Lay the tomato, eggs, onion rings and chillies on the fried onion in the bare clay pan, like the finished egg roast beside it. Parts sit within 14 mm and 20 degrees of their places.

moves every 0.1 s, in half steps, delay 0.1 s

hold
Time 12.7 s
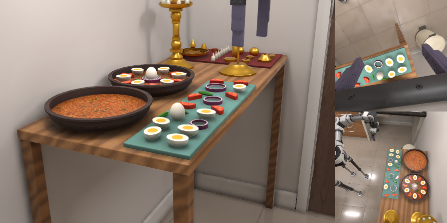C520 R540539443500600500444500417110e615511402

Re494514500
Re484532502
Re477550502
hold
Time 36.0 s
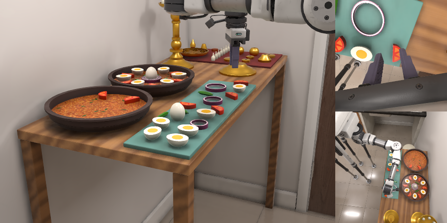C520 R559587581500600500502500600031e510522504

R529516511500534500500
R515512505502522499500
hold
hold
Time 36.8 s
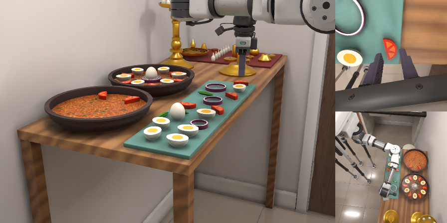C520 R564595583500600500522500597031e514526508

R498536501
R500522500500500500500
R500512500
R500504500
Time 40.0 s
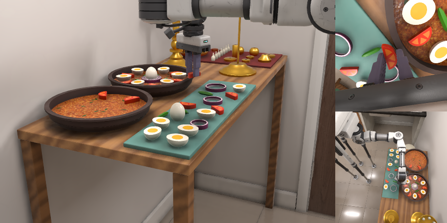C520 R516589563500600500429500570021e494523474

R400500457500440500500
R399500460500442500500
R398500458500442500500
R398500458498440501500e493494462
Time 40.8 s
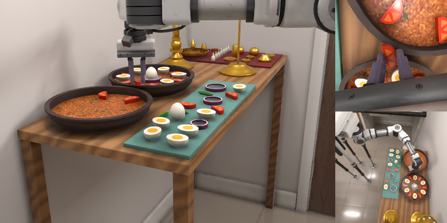C520 R475589546500600500400500494021e491523457

R398500458500442500500e498496494
R400500457500440500500e498498501
R401502459500440500500e501504504
R403502460499440503500e502504512
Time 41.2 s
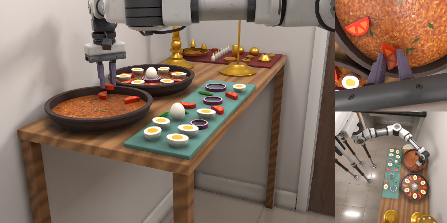C520 R453590537501600500413501451021e490523455

R413506465499440503500e504506518
R428510470500444500500e504510524
R448514478500452500500e504508524
R470518487499464503500
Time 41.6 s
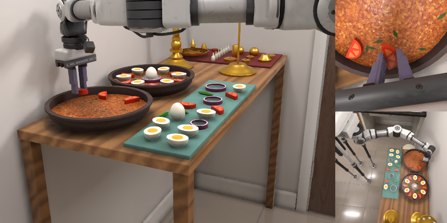C520 R434591529501600500442500418021e491525459

R485514495499480503500
hold
hold
hold
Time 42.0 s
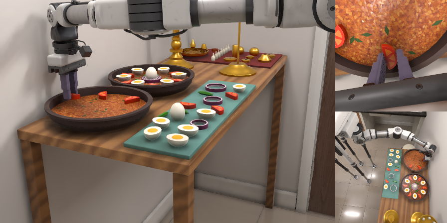C520 R430593527500600500458500409021e491526462

hold
hold
R501514502
R499528504
R499526504
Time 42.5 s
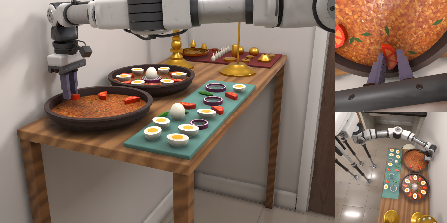C520 R430594527500600500457500410021e491527462

R501514502500500500510
hold
R499502498
hold
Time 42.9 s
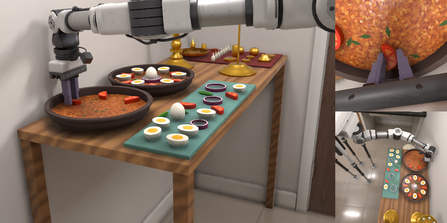C520 R430598528500600500457500410028e492529463

R500498500
R500480500
R502462499
R516448503500504500500
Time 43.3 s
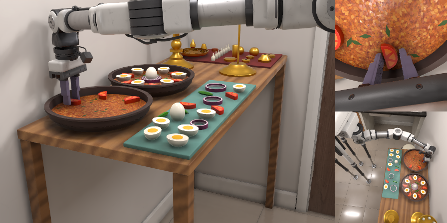C520 R430596528500600500457500410031e492528463

R534446507500508500500e494468470
R565458511500512500500e492470454
R595478515500514500500e495480444
R608494517500514500500e496490453
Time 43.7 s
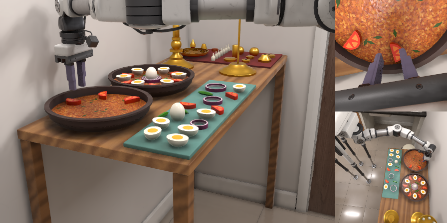C520 R437586529499600500452500412031e491522456

R609498519499514498500e499492466
R609500519499514498500e500498475
R610500518499514498500e500496483
R610502518502514499500e500498487
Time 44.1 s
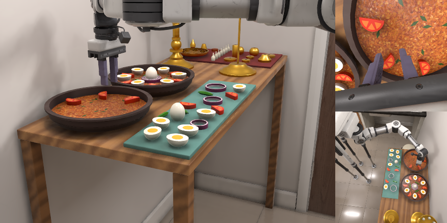C520 R461585533499600500443499418031e490520448

R610502518502514499500e500498500
R610500518499514498500e500498506
R610502518499516498500e500500513
R609498521500516500500e500494519
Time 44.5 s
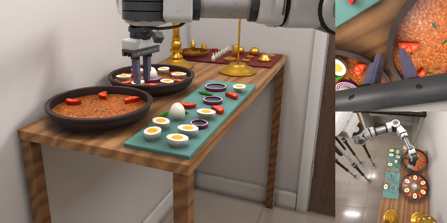C520 R485586536499600500435500424031e490520447

R610502518499514498500
R610500518499514498500
R610500518499514498500
R609500519500514500500e505498551
